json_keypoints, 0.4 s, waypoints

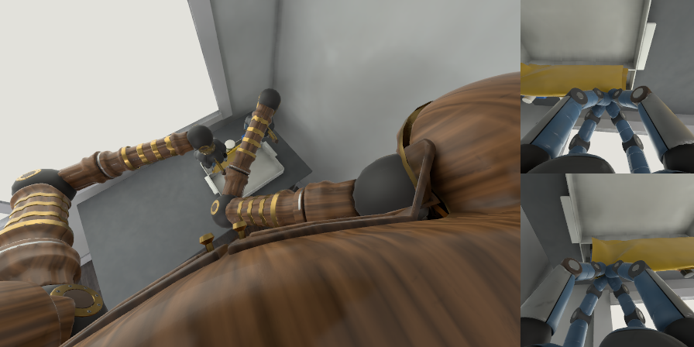R 610 -190 204, 22 14 -96, 47 85 23, 7, tips 0 -15 177, 9 -1 175, 0 12 176, -11 1 176. L 551 34 204, 27 -2 -96, -83 51 -24, 7, tips 0 14 179, 6 2 173, 2 -13 177, -10 -3 176. Base. Camera 93 -19 941, 38 -15 -91, -36 -93 0
{"right": {"points": [582.9, -207.1, 320.1, 603.1, -201.7, 201.2, 616.0, -178.4, 207.6], "thumb": [0.0, -15.3, 177.4], "index": [8.5, -1.5, 174.6], "middle": [0.4, 11.7, 176.0], "ring": [-11.0, 1.2, 176.5]}, "left": {"points": [519.4, 37.0, 320.0, 540.0, 41.4, 201.0, 562.6, 27.4, 207.6], "thumb": [0.0, 14.2, 178.6], "index": [5.5, 1.6, 173.2], "middle": [1.6, -12.9, 177.1], "ring": [-10.1, -3.1, 176.4]}, "base": [0.0, 0.0, 0.000]}

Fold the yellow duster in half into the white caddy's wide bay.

{"right": {"points": [580.5, -210.1, 287.8, 602.7, -200.5, 169.9, 611.9, -183.5, 174.7], "thumb": [0.0, -9.3, 174.4], "index": [4.5, -0.5, 171.6], "middle": [0.4, 3.7, 172.0], "ring": [-3.0, 0.2, 171.5]}, "left": {"points": [514.7, 33.7, 287.5, 538.5, 36.7, 169.5, 555.0, 26.6, 174.2], "thumb": [0.0, 3.2, 172.5], "index": [-1.5, -0.4, 170.2], "middle": [-0.4, 1.1, 169.1], "ring": [2.9, -0.1, 169.4]}}
